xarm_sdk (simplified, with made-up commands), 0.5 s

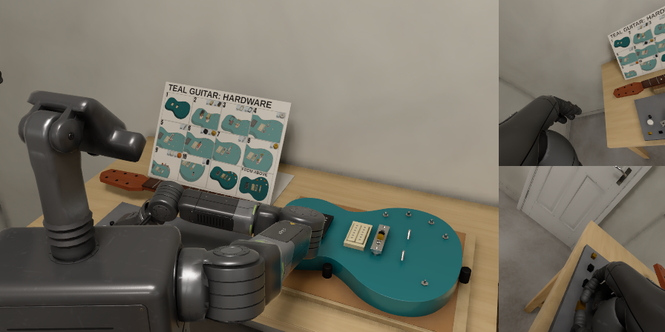R 438 59 -3, 4 10 -99, 41 91 11, 2, tips 18 33 106, 19 58 108, 7 43 67, -10 40 60, -21 39 54. L 390 270 460, 1 -1 -100, -100 0 -1, 96, tips 15 12 123, 21 -106 124, 4 -106 125, -13 -107 122, -28 -104 102. Base. Camera -529 -263 817, 86 2 -51, 1 -100 -2
right.set_servo_cartesian([437.7, 59.2, -2.7, 174.0, -0.1, 155.6])
right.set_gripper_position(21)
right.move_thumb(17.7, 33.4, 106.2)
right.move_index(18.6, 58.2, 108.0)
right.move_middle(6.8, 43.3, 67.5)
right.move_ring(-9.7, 40.0, 59.6)
right.move_little(-21.0, 39.2, 54.2)
left.set_servo_cartesian([389.7, 270.5, 459.6, -179.7, -0.5, -90.0])
left.set_gripper_position(850)
left.move_thumb(15.0, 12.0, 123.1)
left.move_index(21.1, -105.7, 124.2)
left.move_middle(4.0, -106.2, 125.3)
left.move_ring(-12.6, -106.9, 121.5)
left.move_little(-28.2, -104.4, 102.2)
base.move(0.0, 0.0, 0.0)

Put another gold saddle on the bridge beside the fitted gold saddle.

right.set_servo_cartesian([437.7, 59.6, 19.1, 173.9, -0.1, 155.6])
right.set_gripper_position(0)
right.move_thumb(18.7, 38.4, 103.2)
right.move_index(19.2, 53.0, 104.6)
right.move_middle(6.8, 44.4, 63.0)
right.move_ring(-9.6, 41.6, 56.9)
right.move_little(-21.0, 40.2, 52.2)
left.set_servo_cartesian([389.5, 270.4, 459.7, -179.6, -0.5, -90.0])
